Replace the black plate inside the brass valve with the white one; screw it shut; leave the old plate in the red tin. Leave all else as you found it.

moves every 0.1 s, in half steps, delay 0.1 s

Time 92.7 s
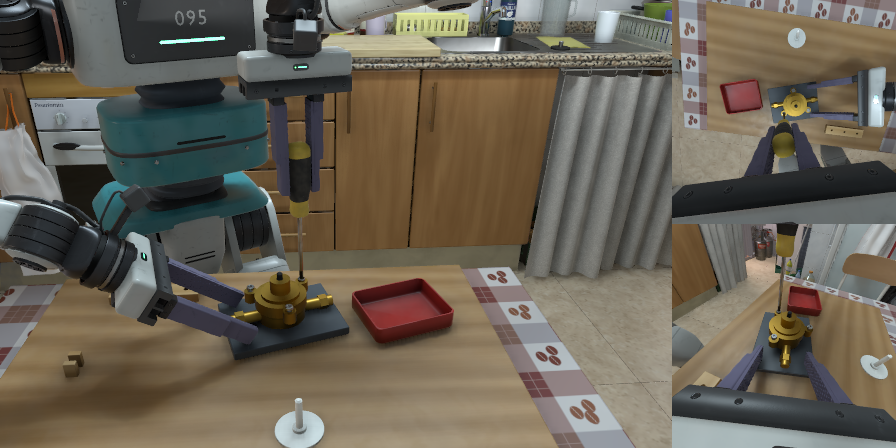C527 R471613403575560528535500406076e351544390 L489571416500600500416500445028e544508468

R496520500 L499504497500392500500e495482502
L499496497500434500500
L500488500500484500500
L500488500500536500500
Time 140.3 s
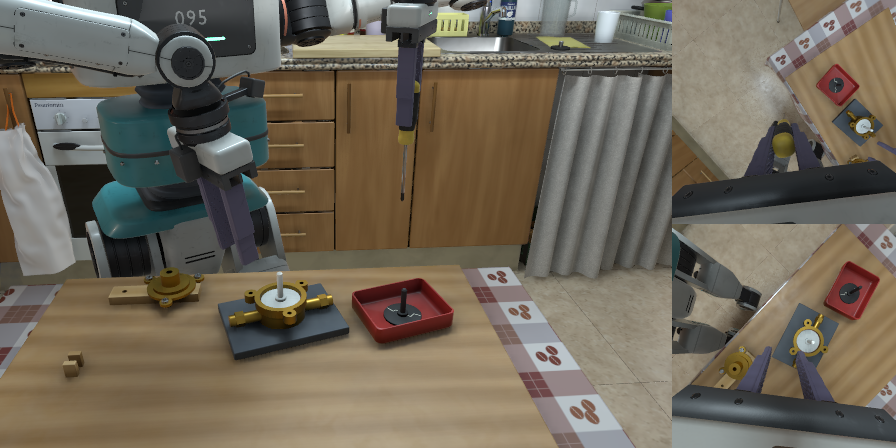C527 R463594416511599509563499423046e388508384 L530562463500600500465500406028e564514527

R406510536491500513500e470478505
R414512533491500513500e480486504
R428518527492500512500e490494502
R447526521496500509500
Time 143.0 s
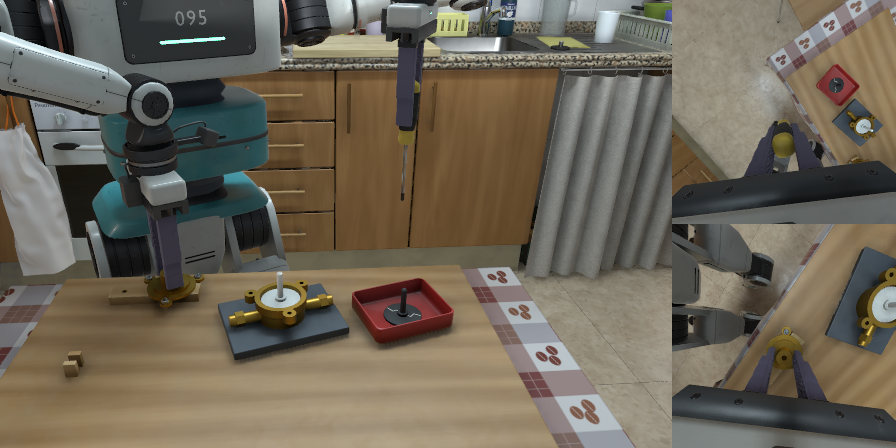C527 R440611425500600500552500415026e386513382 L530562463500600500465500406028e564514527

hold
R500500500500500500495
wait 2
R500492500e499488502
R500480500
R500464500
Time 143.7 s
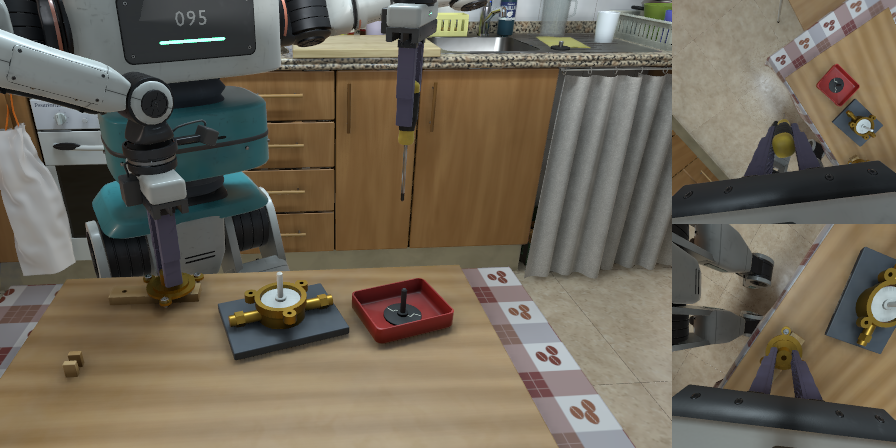C527 R440610425500600500552500415026e386512383 L530562463500600500465500406028e564514527

R500448500
R503430499
R511420496
R530434488500496500500
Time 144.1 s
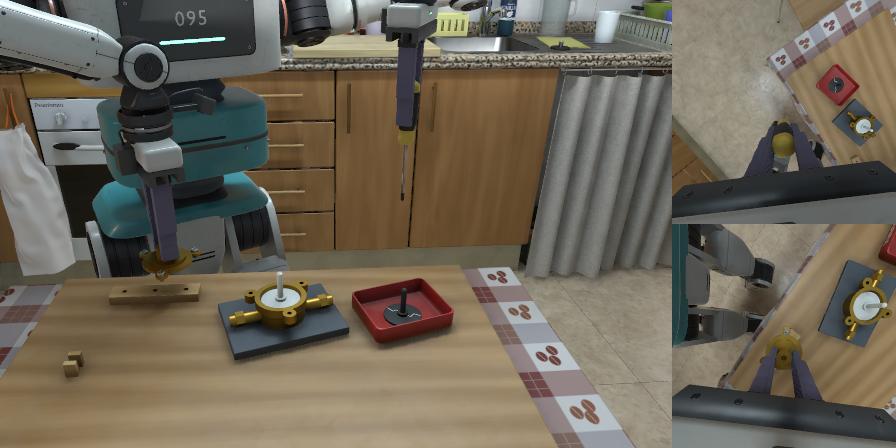C527 R441595425500600500552500415026e382503385 L530562463500600500465500406028e564514527

R553456479500490500500e527478509
R573478470500486500500e548488506
R589492466500482500500
R592498463500482500500
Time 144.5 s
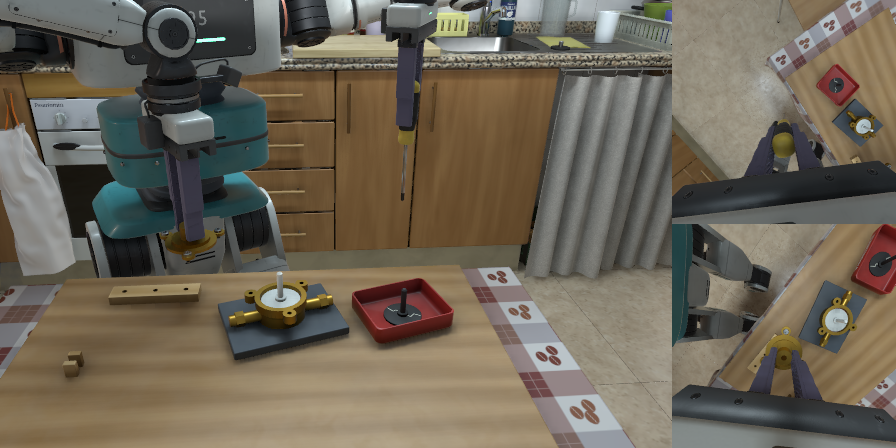C527 R453589419499600500559501419026e388501386 L530562463500600500465500406028e564514527

R592498463499482497500
R589498464499482497500
R585500464498484499500
R570502472498488499500
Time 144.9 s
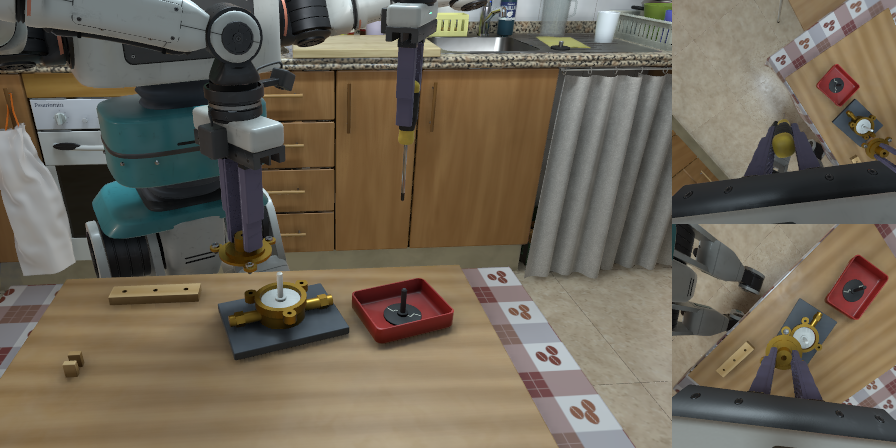C527 R473589411499600501570501428026e403504387 L530562463500600500465500406028e564514527

R550506480499490497500
R526514488
R509518496
R501512498
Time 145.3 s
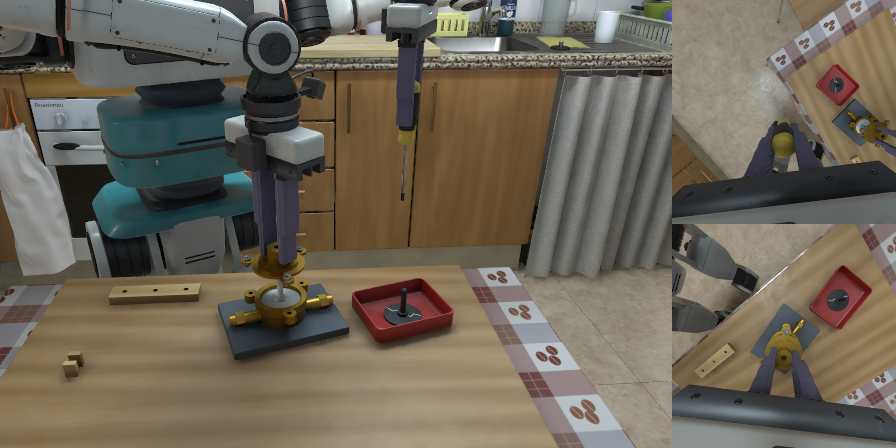C527 R483593408500600500574500433026e412509389 L530562463500600500465500406028e564514527

R500502500
hold
hold
R500498500
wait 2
R500508500
R499520502
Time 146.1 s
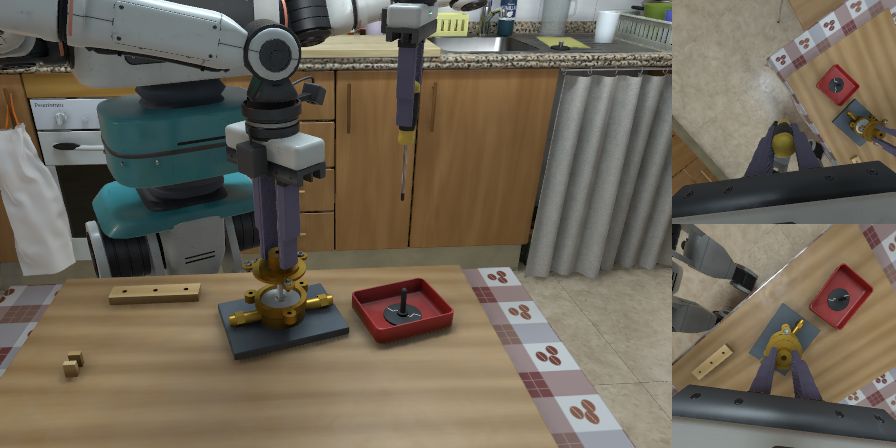C527 R483593408500600500574500432026e412509389 L530562463500600500465500406028e564514527

R499524502
R500522500
R502520501
R502518501
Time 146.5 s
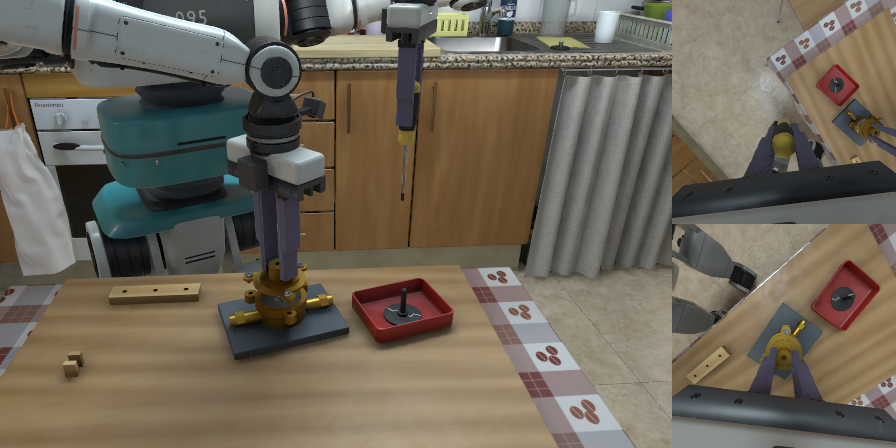C527 R483599408500600500574500432026e413512388 L530562463500600500465500406028e564514527

R500510500
hold
hold
hold
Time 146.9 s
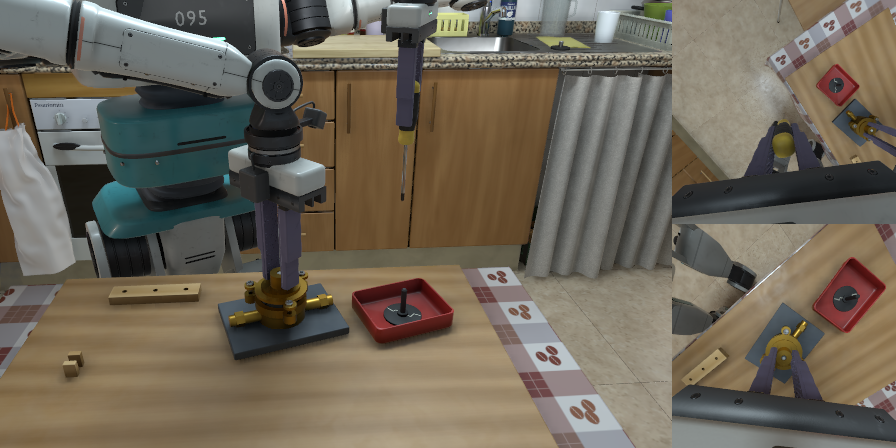C527 R483601408500600500574500432026e413513388 L530562463500600500465500406028e564514527

R500498500
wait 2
R500502500500498500500
R500508500
R498508499
R498506499
R500504500
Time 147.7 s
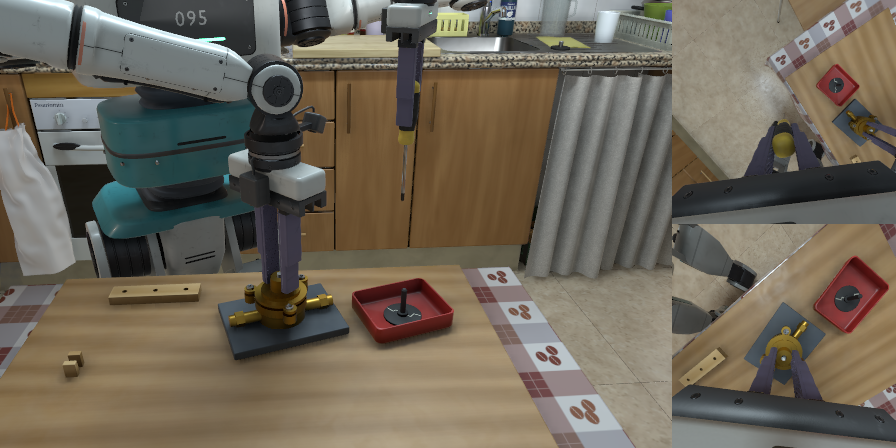C527 R483603408500600500574500433026e413514388 L530562463500600500465500406028e564514527

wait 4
R500500500500500500516
hold
hold
hold
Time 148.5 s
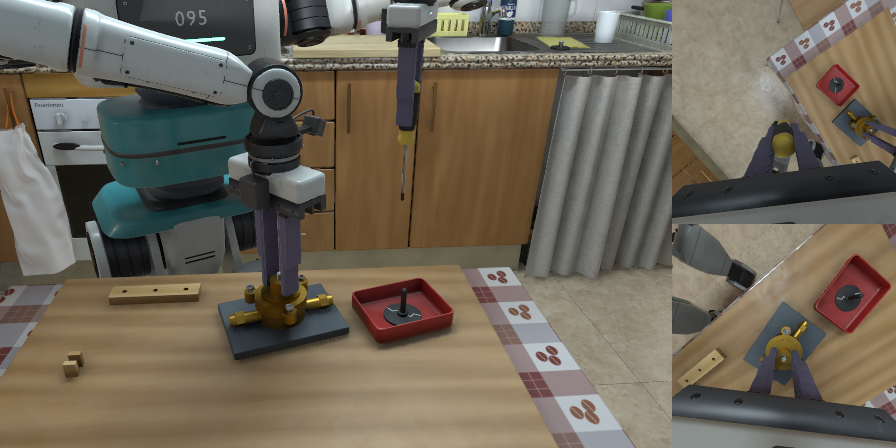C527 R483604408500600500574500433026e413515388 L530562463500600500465500406028e564514527

hold
hold
hold
hold
R500488500e501488503
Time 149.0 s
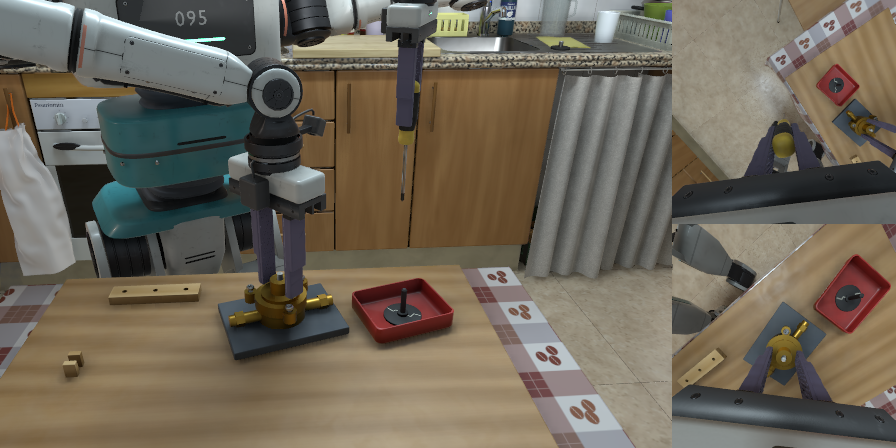C527 R483604408500600500574500433042e413515388 L530562463500600500465500406028e564514527

R500470500e498478504
R496460500503502495534
R487460498510508485500
R480478495520516474500 L491500491
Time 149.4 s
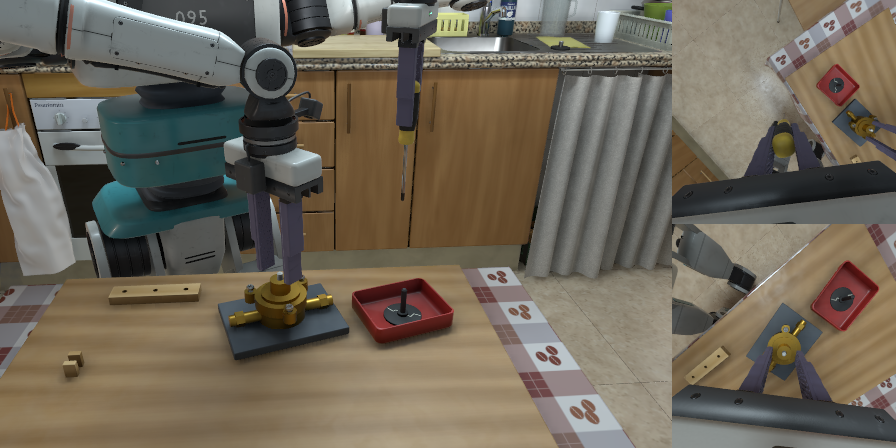C527 R482597408503600502573499432042e411511388 L530562463500600500465500406028e564514527

R475500492527522464500 L475500479500496500500
R470512489529524459500 L457500461500494500500
R468514488530524457500 L440500441500492500500e493466416
R470512489530526457500 L427500430500490500500e485460401
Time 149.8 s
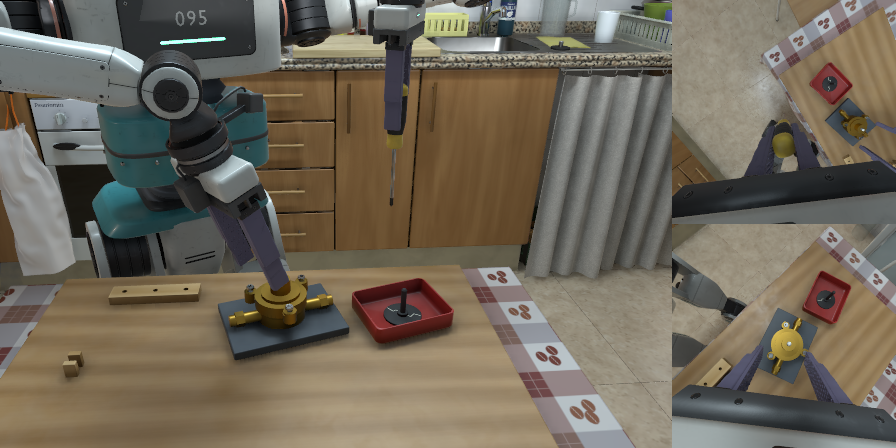C527 R475597405537591520558495419076e378521381 L521562454500600500469500405028e563509515

R468512488530526457500 L422500428498490499500e476464396
R470512488528524458500 L422500428497492501500e467470396
R475512488525522463500 L422498428499492502500e461474400
R483520489521516472500 L423500426499490502500e452478403
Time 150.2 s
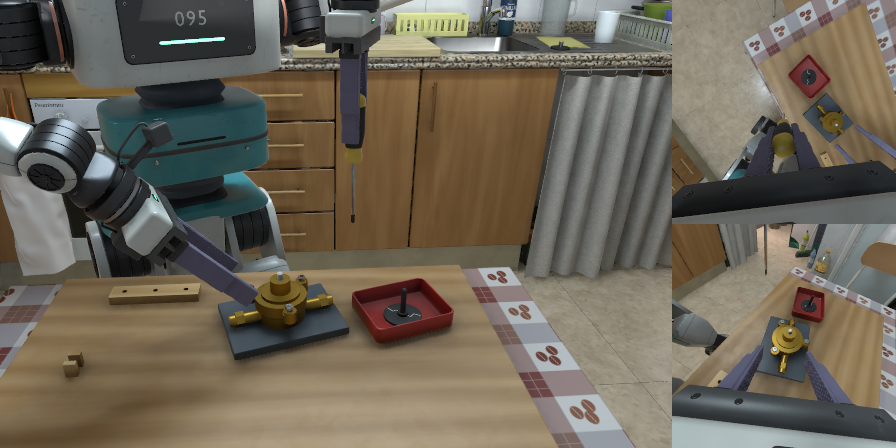C527 R469600403567569527540498408076e351534388 L504562438500600500475500403028e556502491

R496532496511510483500 L423502426497490501500e446480411
R506540501504506491500 L423502426497490501500
R513546506 L422500428497490501500
R511542505 L427502432499490502500
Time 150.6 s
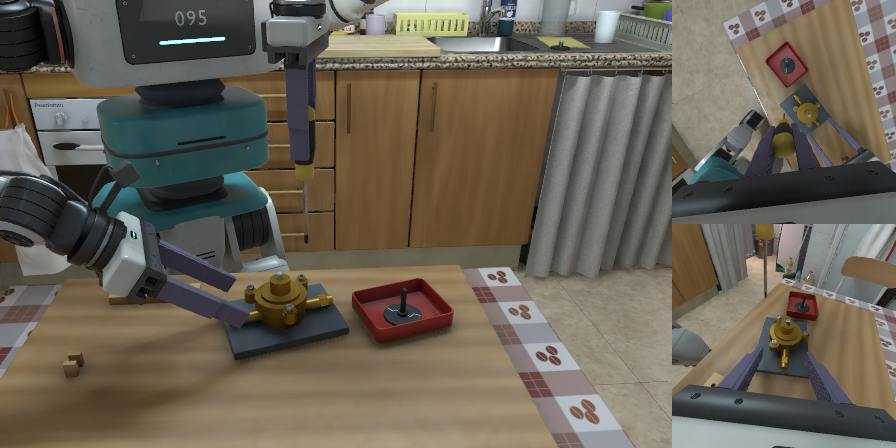C527 R470608403574561527535500406076e349541390 L486562422500600500483500401028e543498471

R505532503 L438502440499492502500
R504522502 L452508454497492501500
R500520500 L464516469498490499500
R498518499 L476522481498490499500
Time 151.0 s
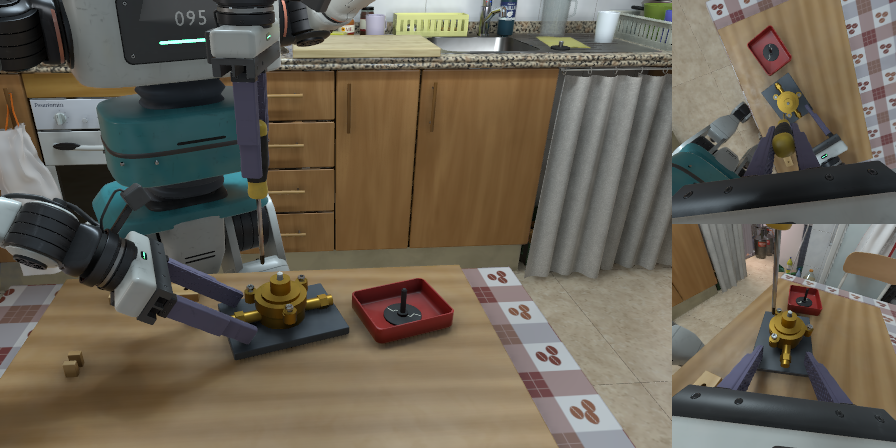C527 R471613403575561527535500406076e351544390 L475564411500600500491500400028e531499460

R496520500 L484524487499494502500
L491518491499496502500
hold
L499502497
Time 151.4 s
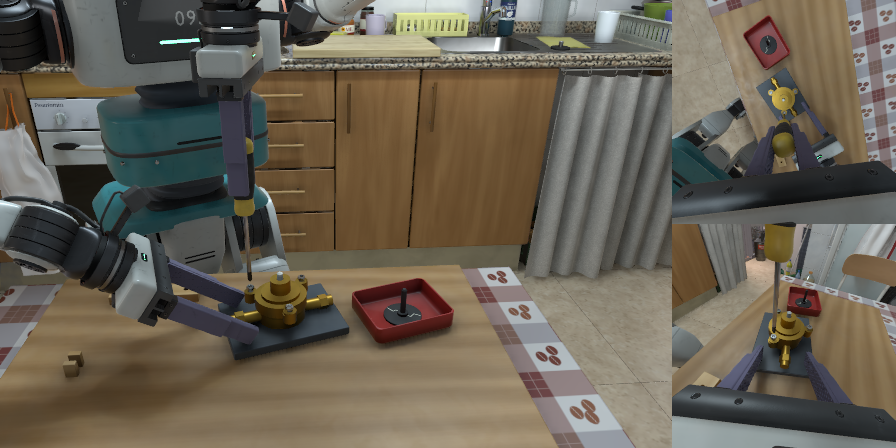C527 R471613403575560528535500406076e351544390 L472568410500600499494499400028e530500458

hold
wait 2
L500506500
L500512500
L501514498
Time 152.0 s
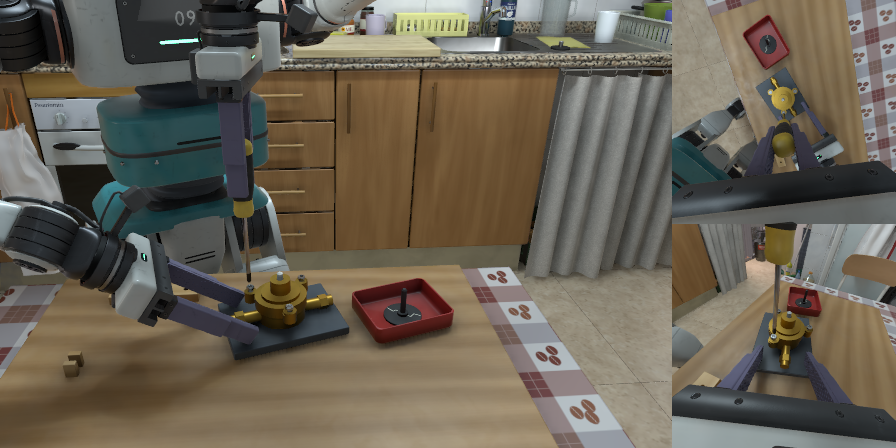C527 R471613403575560528535500406076e351545390 L472569410500600499494499400028e530501458

L503512499500508500500
L501508498500548500500e501506498
L501508498500590500500e502512496
L501506498500610500500e503518495
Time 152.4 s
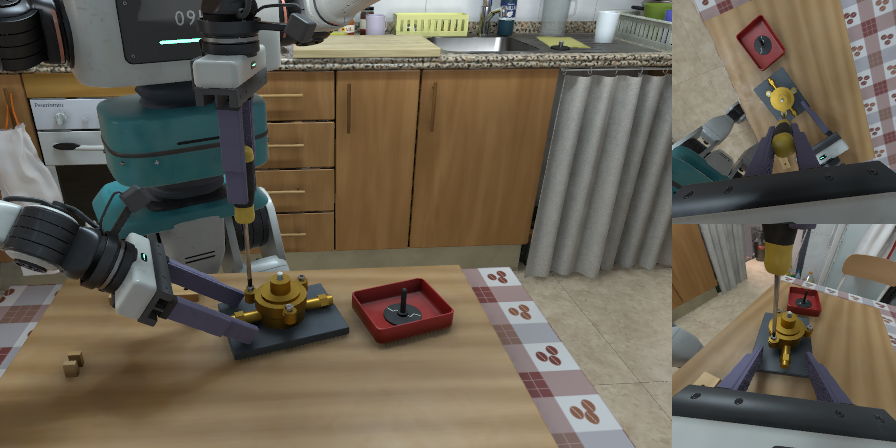C527 R471613403575560528535500406076e351545390 L472571410500600499469499405028e530503458

L501506498500616500500
L501506498500618500500
L501506498500618500500
L501506498500618500500e504518497
